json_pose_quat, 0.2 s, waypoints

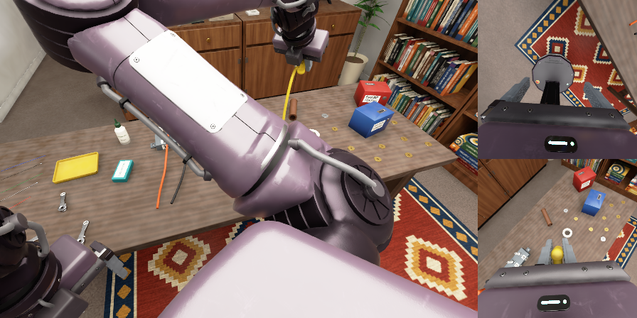R 214 -666 324, -3 -64 -76, -100 5 0, 19. L 305 -21 211, 0 0 -100, 0 -100 0, 110. Camera 82 -63 592, 32 -61 -73, -88 -47 0
{"right": {"position": [0.214, -0.666, 0.324], "rotation": [0.248, 0.647, -0.681, 0.237], "gripper": 0.019}, "left": {"position": [0.305, -0.021, 0.211], "rotation": [0.001, 1.000, 0.000, 0.001], "gripper": 0.110}}

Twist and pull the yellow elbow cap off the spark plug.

{"right": {"position": [0.214, -0.665, 0.324], "rotation": [0.248, 0.647, -0.682, 0.235], "gripper": 0.000}, "left": {"position": [0.304, -0.021, 0.211], "rotation": [0.000, 1.000, 0.000, 0.001]}}
